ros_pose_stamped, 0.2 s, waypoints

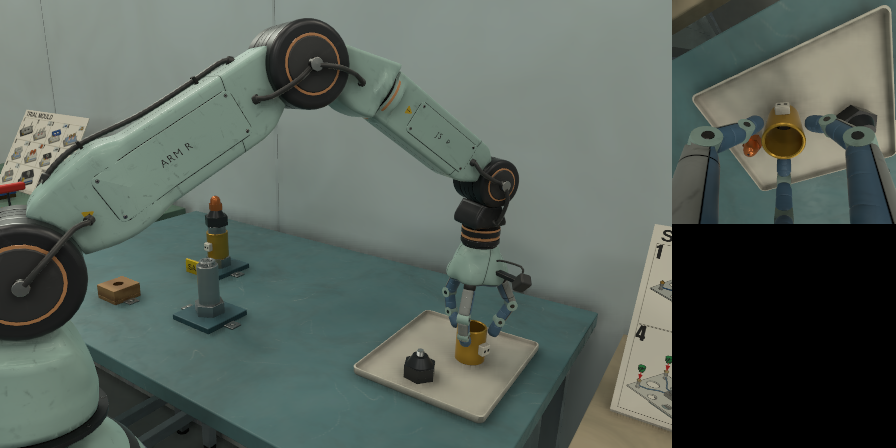R 507 -327 910, 0 0 -100, -53 85 0, 55, tips 0 -35 147, 31 18 147, -31 18 147. Base. Camera -324 -554 1349, 82 48 -30, 51 -86 1
pose: {position: {x: 0.5074, y: -0.3267, z: 0.9100}, orientation: {x: -0.275, y: 0.961, z: -0.002, w: 0.002}}
gripper: {position: 0.0545}
thumb: {thumb_x: 0.0000, thumb_y: -0.0347, thumb_z: 0.1470}
index: {index_x: 0.0306, index_y: 0.0178, index_z: 0.1469}
middle: {middle_x: -0.0309, middle_y: 0.0178, middle_z: 0.1467}
base: {forward: 0.0000, left: 0.0000, turn_left: 0.000}

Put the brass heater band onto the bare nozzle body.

pose: {position: {x: 0.5075, y: -0.3267, z: 0.9057}, orientation: {x: -0.275, y: 0.961, z: -0.003, w: 0.003}}
gripper: {position: 0.0459}
thumb: {thumb_x: 0.0000, thumb_y: -0.0289, thumb_z: 0.1470}
index: {index_x: 0.0261, index_y: 0.0150, index_z: 0.1469}
middle: {middle_x: -0.0270, middle_y: 0.0154, middle_z: 0.1467}
base: {forward: -0.0001, left: 0.0001, turn_left: 0.000}
